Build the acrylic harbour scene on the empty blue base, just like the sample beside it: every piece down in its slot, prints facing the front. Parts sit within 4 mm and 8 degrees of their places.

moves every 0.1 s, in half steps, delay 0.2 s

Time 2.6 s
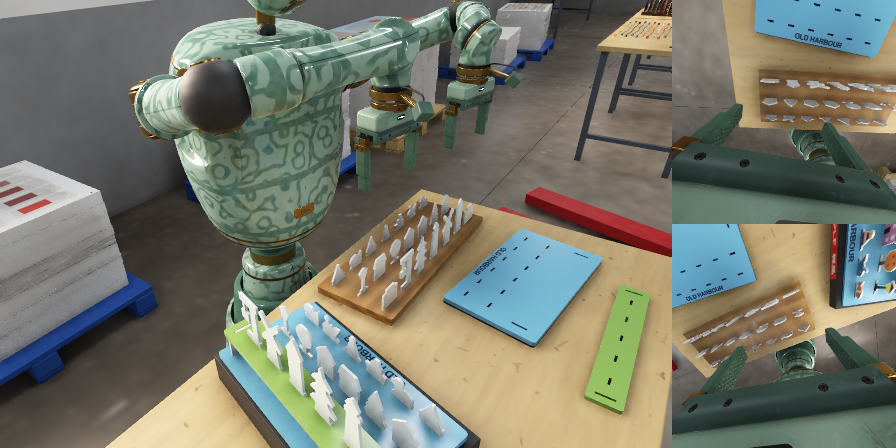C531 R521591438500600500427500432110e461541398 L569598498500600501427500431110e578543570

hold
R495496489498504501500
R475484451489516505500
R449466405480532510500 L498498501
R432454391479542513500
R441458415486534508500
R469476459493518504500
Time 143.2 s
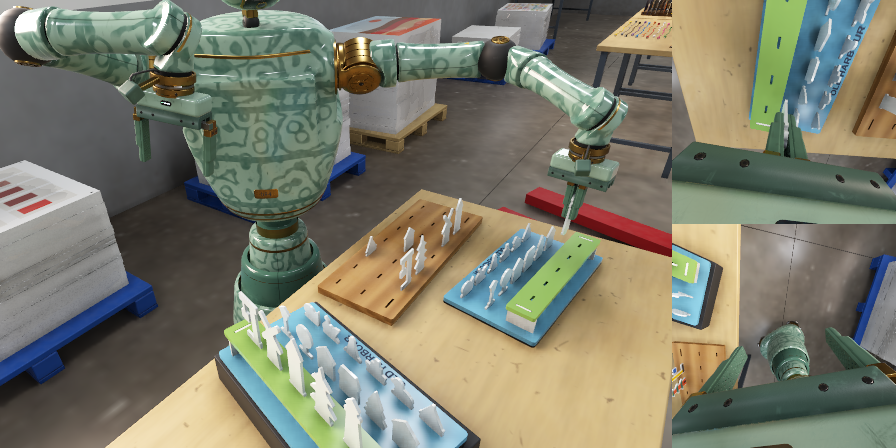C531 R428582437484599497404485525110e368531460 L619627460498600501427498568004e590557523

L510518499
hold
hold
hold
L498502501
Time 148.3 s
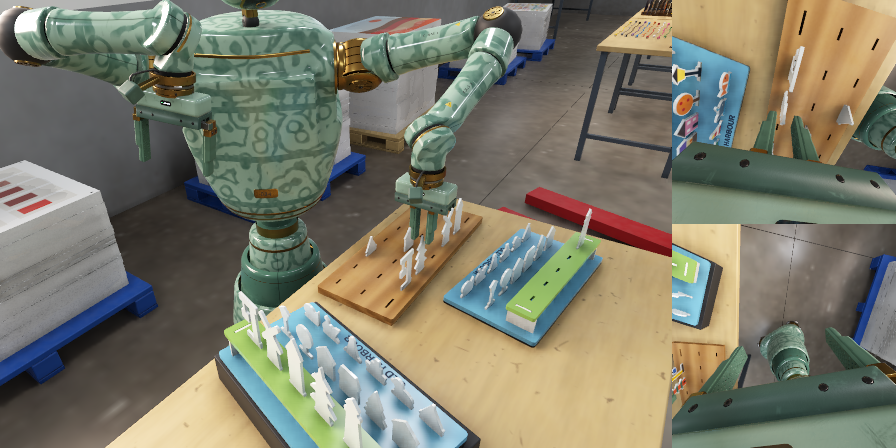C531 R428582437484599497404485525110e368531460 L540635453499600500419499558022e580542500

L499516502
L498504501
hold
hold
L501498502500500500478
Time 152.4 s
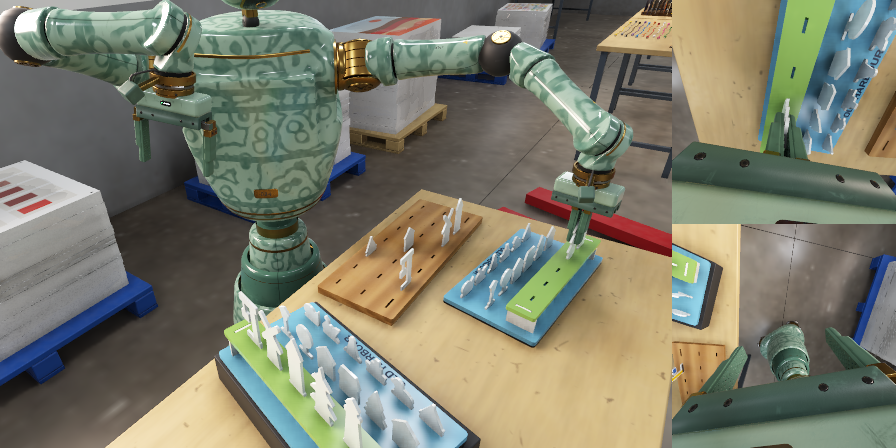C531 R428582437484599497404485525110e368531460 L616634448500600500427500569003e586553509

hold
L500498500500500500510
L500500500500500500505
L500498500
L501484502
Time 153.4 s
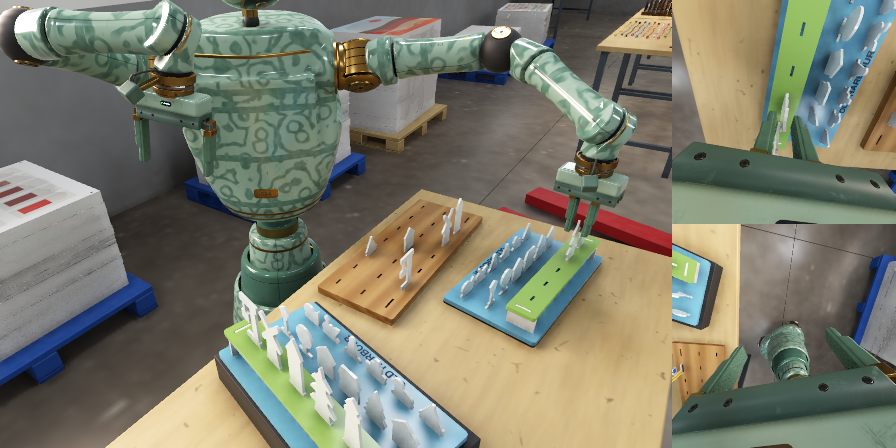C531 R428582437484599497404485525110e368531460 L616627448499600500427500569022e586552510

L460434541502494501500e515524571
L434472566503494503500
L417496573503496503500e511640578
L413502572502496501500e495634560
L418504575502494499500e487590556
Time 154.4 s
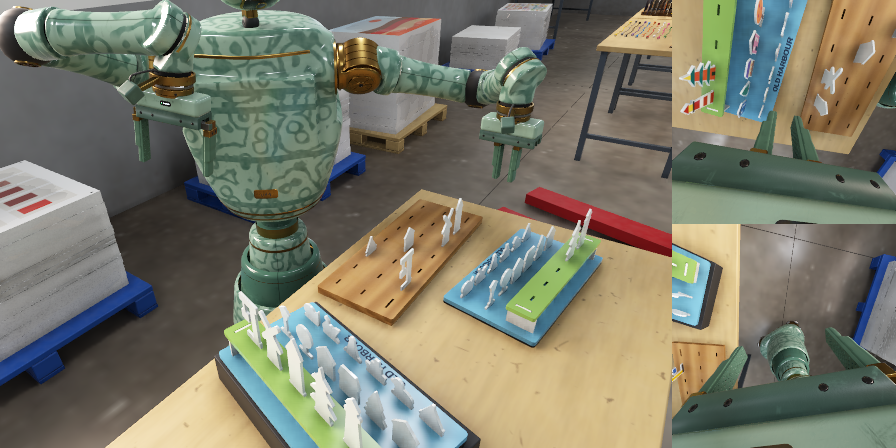C531 R428582437484599497404485525110e368531460 L584611478500600499421501562022e587581544

L443558555503496503500
L463564536
L480556518
L492540507
L497522503
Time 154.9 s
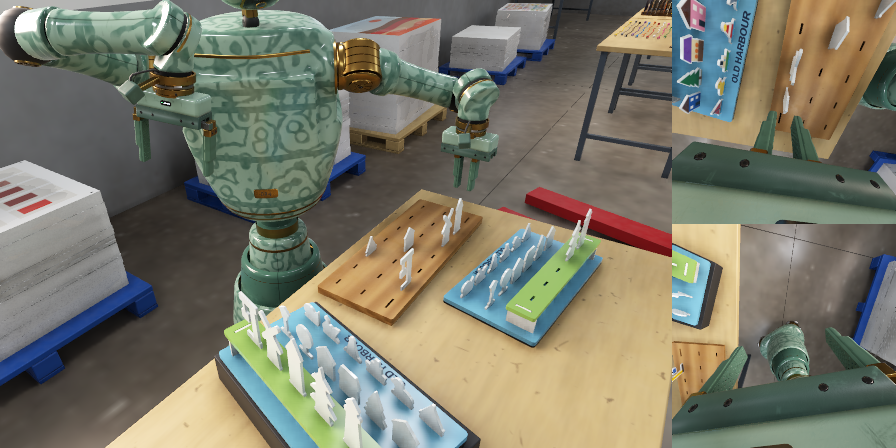C531 R428582437484599497404485525110e368531460 L569625492499600501419499559022e581589559

L499506502500498500500
hold
hold
L499528498e485530500
L501556498e470558503
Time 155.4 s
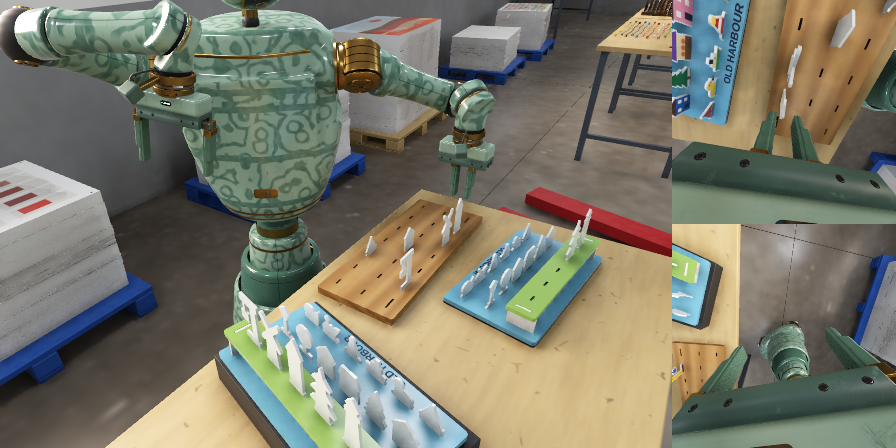C531 R428582437484599497404485525110e368531460 L569629492499600501419499558022e579593560

L502568499499502498500e462562505
L500562500e462554505
L498540501
L500516500
L501504502
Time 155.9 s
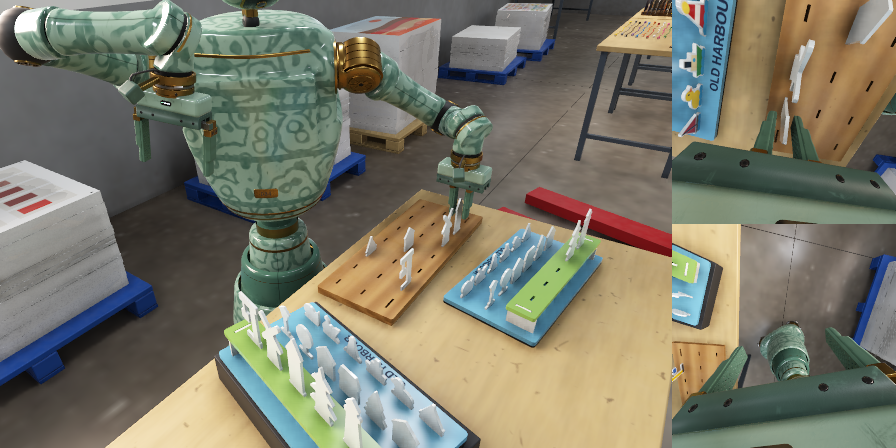C531 R428582437484599497404485525110e368531460 L569643492499600501419499559022e572605561

hold
hold
L500498500500500500478
hold
hold
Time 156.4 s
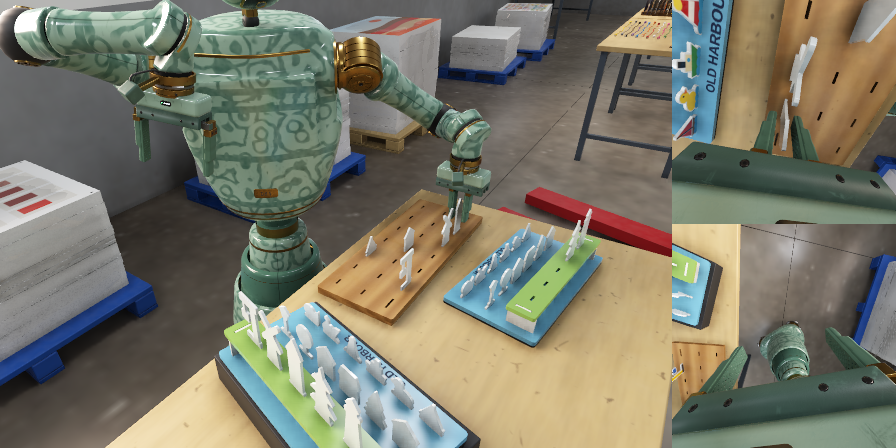C531 R428582437484599497404485525110e368531460 L569644492500600501419499559021e570607561

hold
L500496500
L500484500
L502468499
L507450489
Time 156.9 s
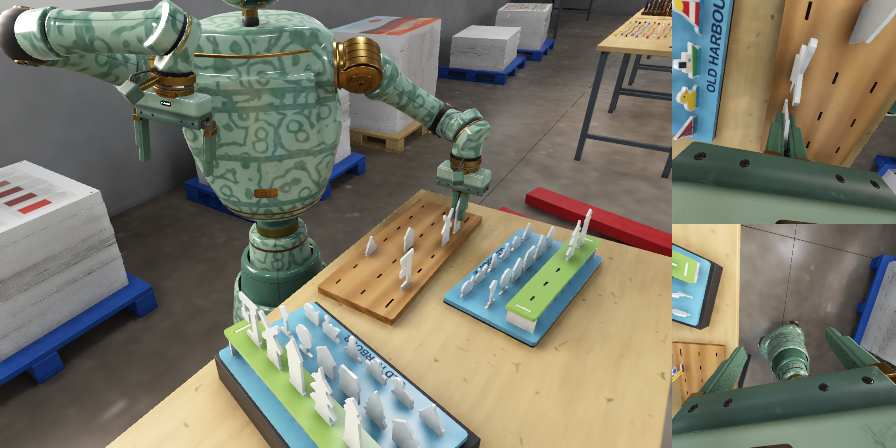C531 R428582437484599497404485525110e368531460 L569644492500600501419499559004e570607561

L516440476500502500500
L532446453501504502500e544454451
L545456434501504502500e541462434
L554468423498504501500
L557478418498506499500
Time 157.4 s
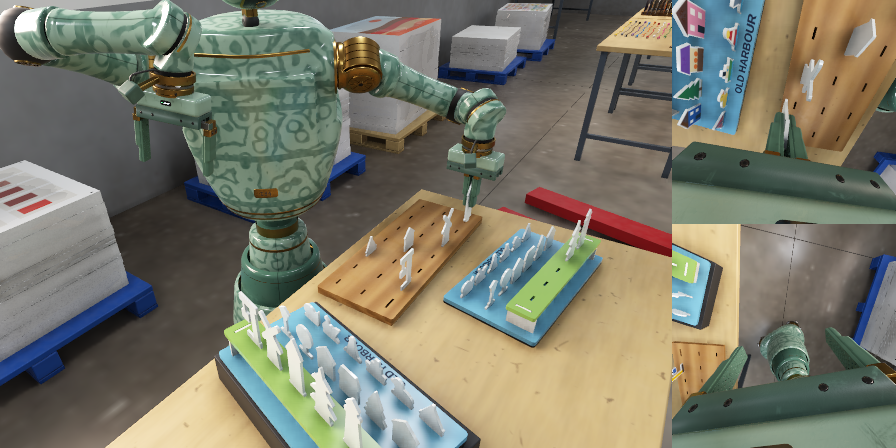C531 R428582437484599497404485525110e368531460 L574631484499600501420498561004e580595555

L557488418498508499500
L556494421498508499500e517462430
L552498428498506499500e513460438
L544498439498504499500e507466448
L544500443e497498447
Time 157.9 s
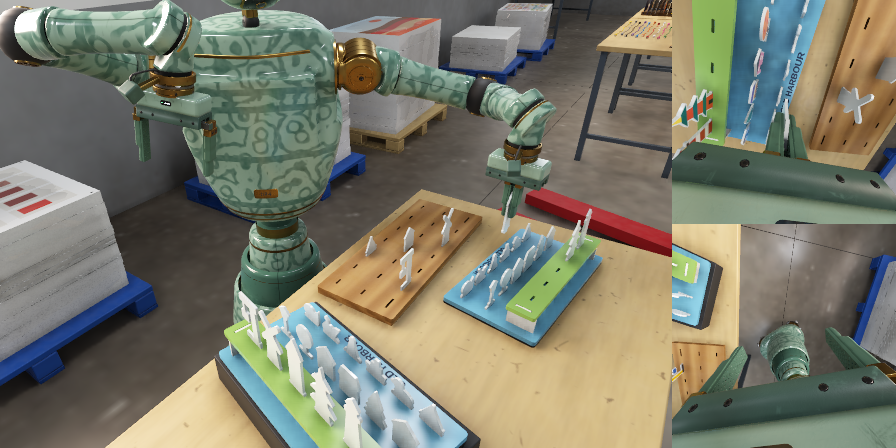C531 R428582437484599497404485525110e368531460 L589627463498600502424498565004e588584535

L546502438498504499500e483538430
L548506429498506499500e472552412
L543510429e467542410
L537512437499504498500e462528415
L525516457
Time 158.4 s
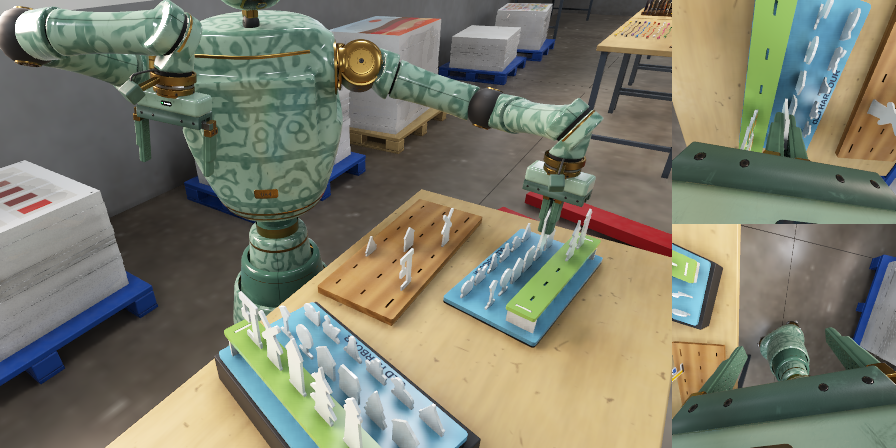C531 R428582437484599497404485525110e368531460 L602627446498600501426498568004e585585517

L510522478
L502520493499502496500
hold
hold
hold
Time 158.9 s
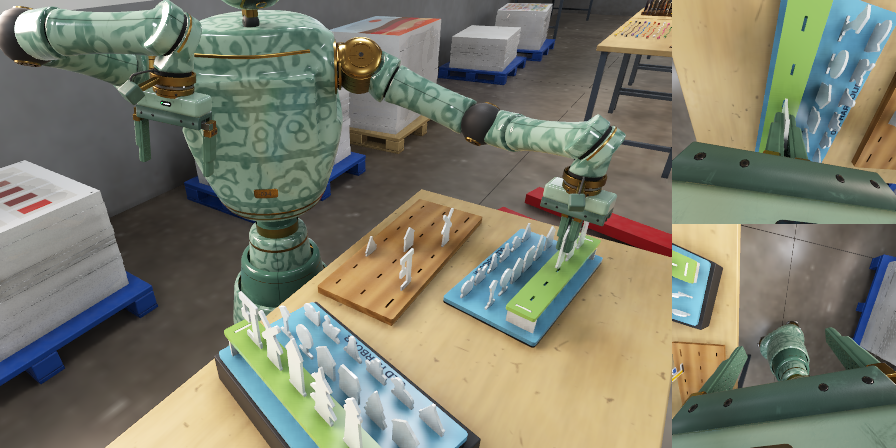C531 R428582437484599497404485525110e368531460 L607632438499600501427499569004e579590503

hold
L498500501
L498502499
L497504497499502498500
L499508498
L500510500
L501510502
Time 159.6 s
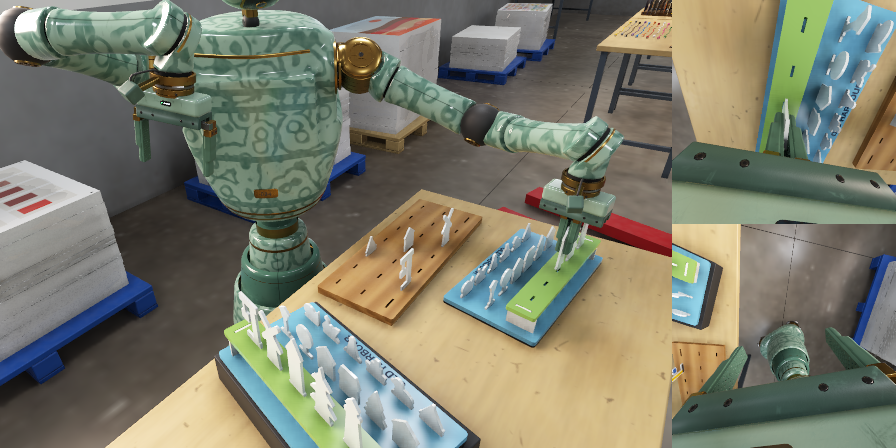C531 R428582437484599497404485525110e368531460 L606632437500600501428499569004e579590503

L500506500
L500502500
hold
hold
L498498501500500500510
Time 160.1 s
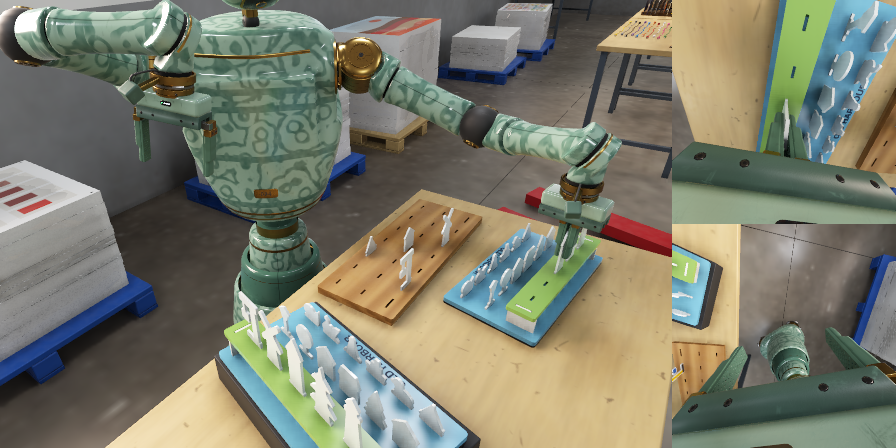C531 R428582437484599497404485525110e368531460 L606635437500600501428500570004e579591503

L498498501500500500505
hold
L501488502
L501470502500500500515
L501448502500498500500
L499430502
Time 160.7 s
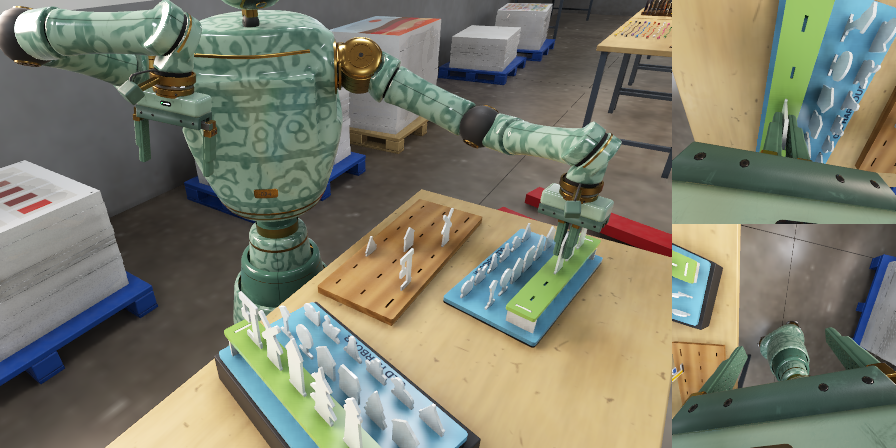C531 R428582437484599497404485525110e368531460 L606634437500600501428500570007e579591503

L493416506500498500500
L487406512500496500500
L465426531500494500500e530446545
L437464556501494502500
L422492573501494502500
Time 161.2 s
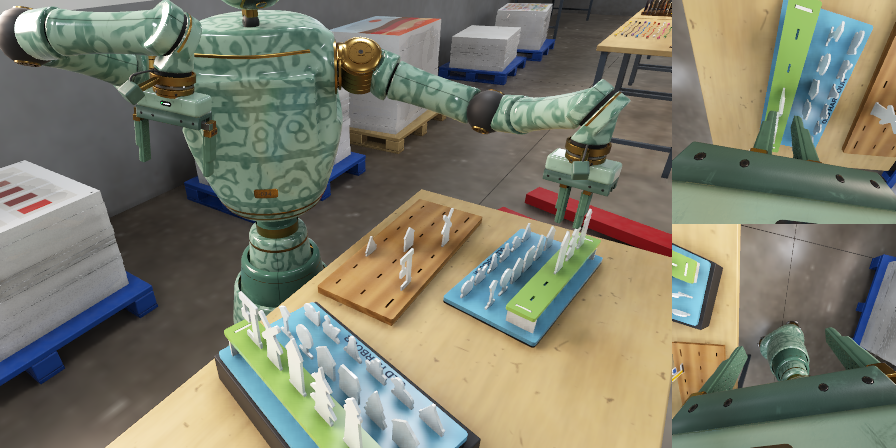C531 R428582437484599497404485525110e368531460 L605614438501600500427500568022e582581504

L416498575501494502500
L415500573501494504500
L414502574501496504500
L415508573501496504500
L417516573501494504500
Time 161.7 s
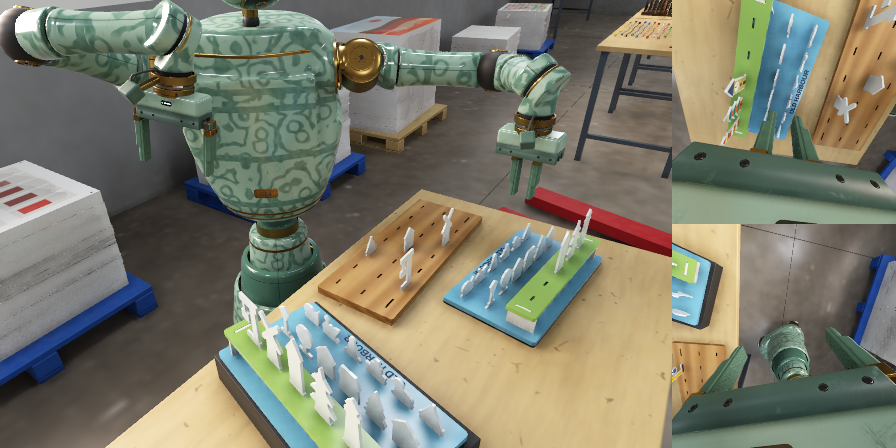C531 R428582437484599497404485525110e368531460 L585610456501600500423501564022e590563528

L423534569499494504500
L429552563499496504500
L445562548501496502500
L465568529
L483558513501498502500
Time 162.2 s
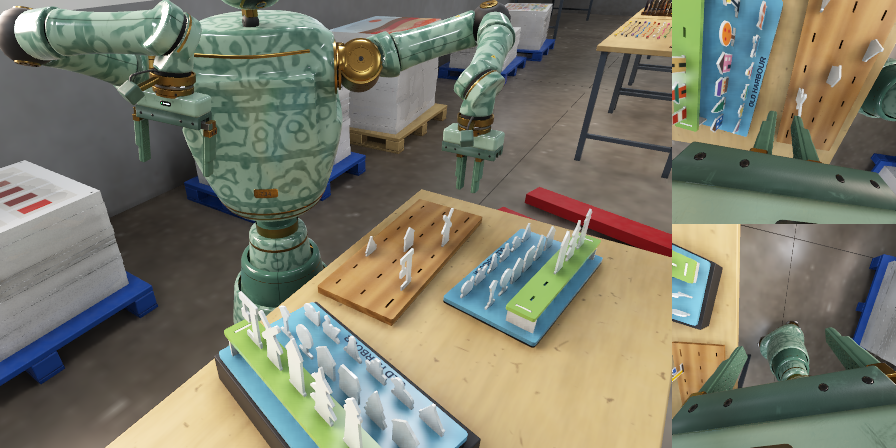C531 R427582437484599497404485525110e368531460 L564617475500600500420500560022e587542541

L493542506
L499522502
hold
L500500500
hold
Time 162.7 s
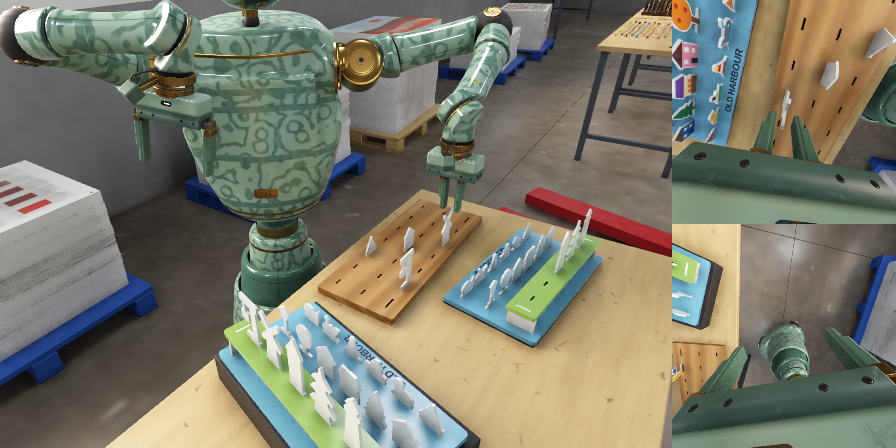C531 R428582437484599497404485525110e368531460 L559630479500600501419499558022e588546538

L500500500
L498518501
L496542501
L496556501
L496558501501502502500
L498544501
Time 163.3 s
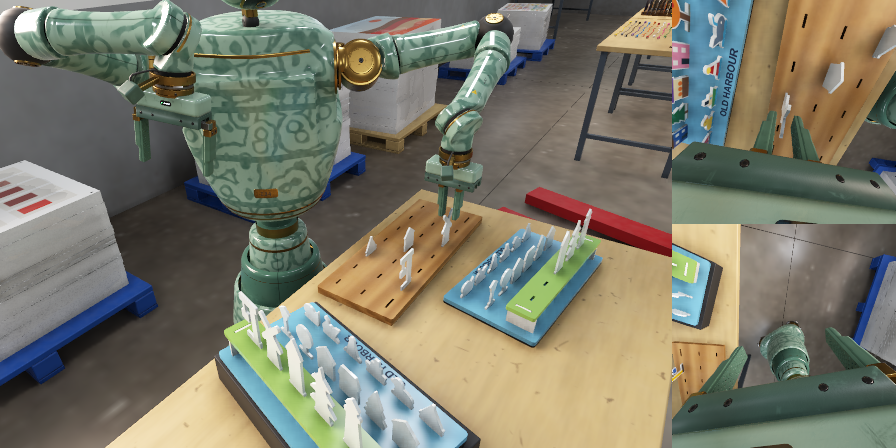C531 R428582437484599497404485525110e368531460 L559637479499600501419499558022e589549537

L501522502
hold
hold
L500498500499500498478
hold
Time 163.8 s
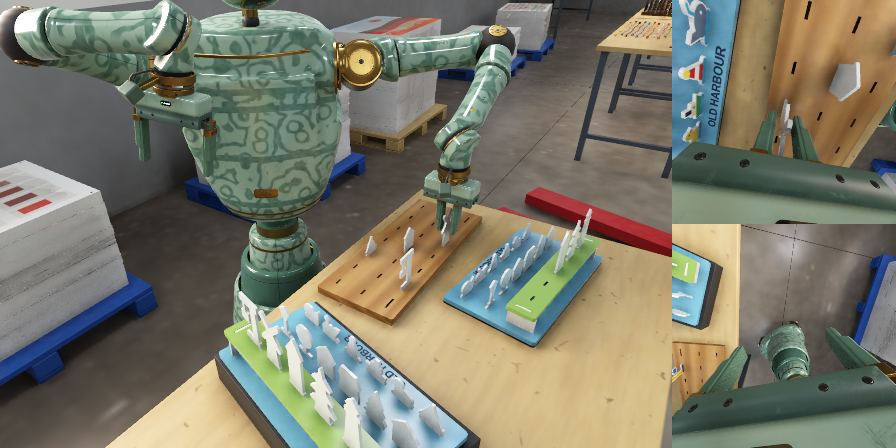C531 R428582437484599497404485525110e368531460 L559645479499600501419498559022e590554534

L498500501
hold
hold
L500488500
L500474500
L505456494
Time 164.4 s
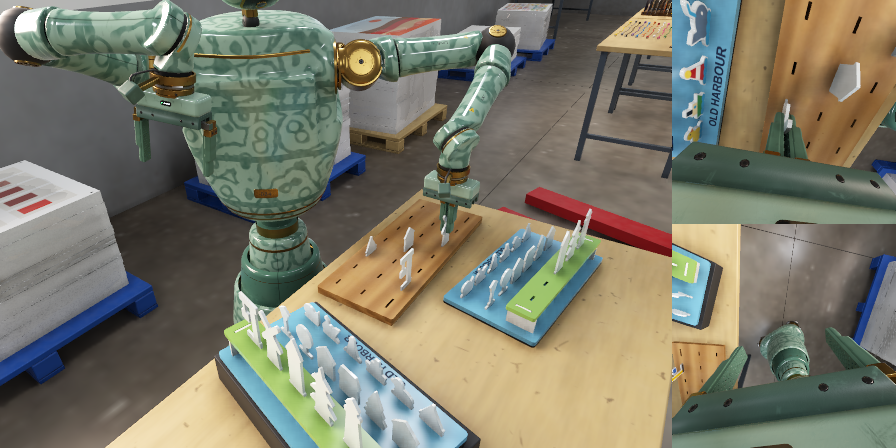C531 R428582437484599497404485525110e368531460 L559644479500600501419499559003e590554534

L512442484
L525440463501502502500
L542448444501504502500
L552464430500506500500
L556478423499506498500
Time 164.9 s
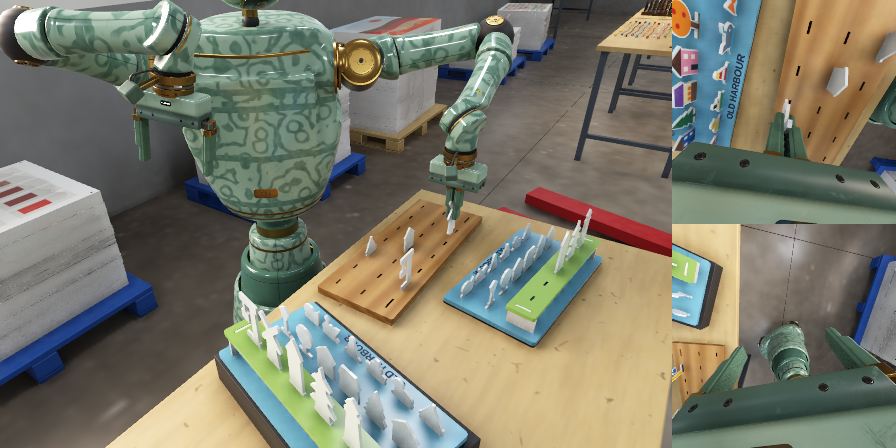C531 R427582437484599497404485525110e368531460 L562633475499600501420499560003e589550536

L558488420499506498500
L558494420499508498500
L558498420498508499500e487580435
L558500420498506499500e480564425
L559502418499506496500
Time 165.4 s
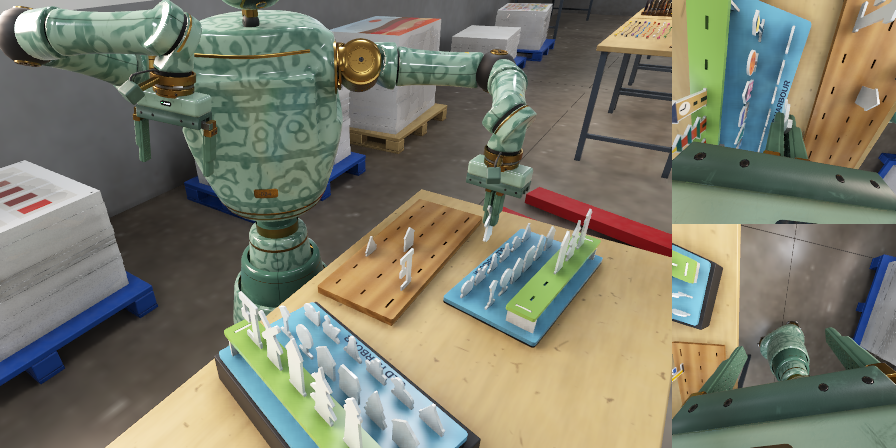C531 R428582437484599497404485525110e368531460 L577627454498600501424498565003e590569525

L559504418499506496500
L552508428
L542512439499502496500
L530518460
L515522481
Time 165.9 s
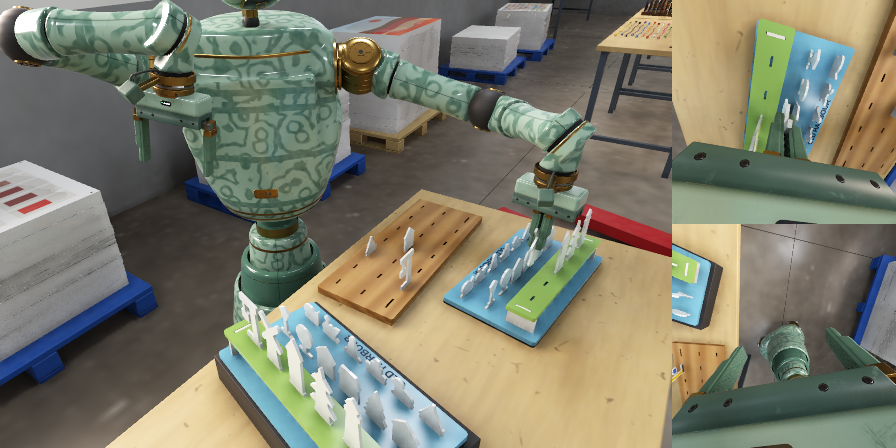C531 R428582437484599497404485525110e368531460 L592627433497600501427497569003e582583503

L505516494
L502506499
L500500500499502498500
hold
L501500502500500500500
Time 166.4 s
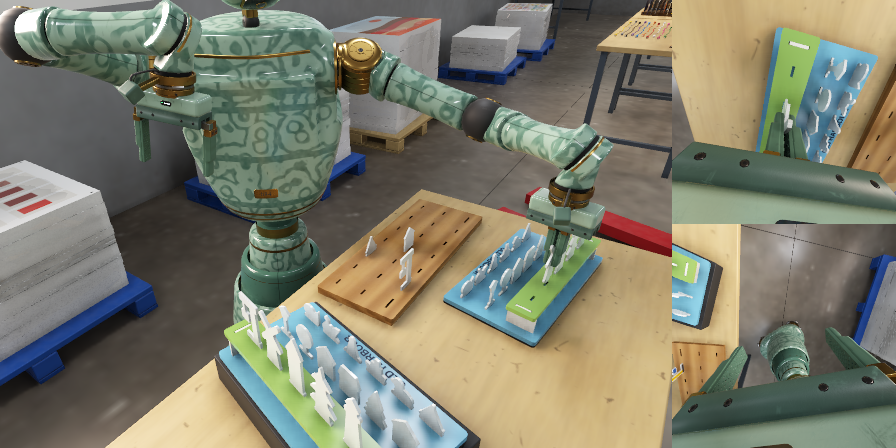C531 R428582437484599497404485525110e368531460 L596632427499600501428499569003e578585496

L501502502
L498504501
L498508501499500498500
L498510501
L501510502
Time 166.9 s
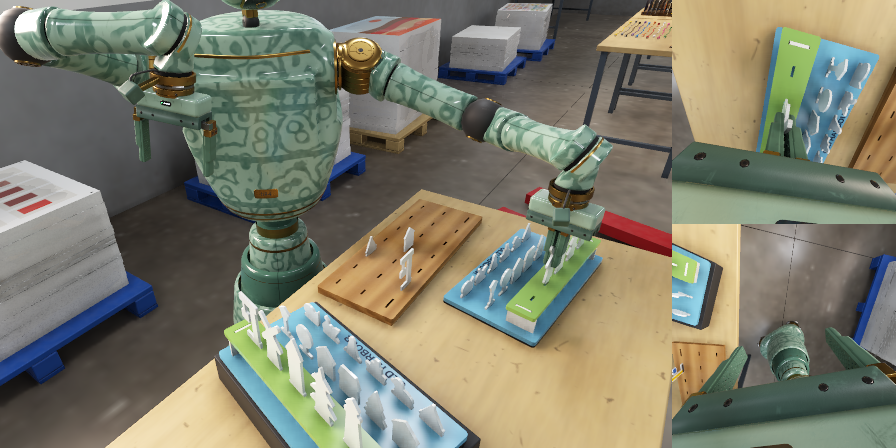C531 R428582437484599497404485525110e368531460 L596632427499600500428499570003e578585496

L500508500
L500506500
hold
hold
L500498500500500500510
